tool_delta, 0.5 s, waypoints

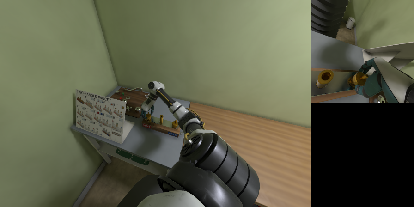R -51 586 512, -1 100 1, -76 0 -64, 38, tips 15 19 124, 23 73 126, 7 73 125, -10 40 66, -21 39 59. Base. Head -48 42. Camera 689, 0 67 74, 100 0 0

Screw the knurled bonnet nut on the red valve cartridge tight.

R501499501501501528479t502529491i499485496m499486495r500500497l501500497 B500500500 E501500
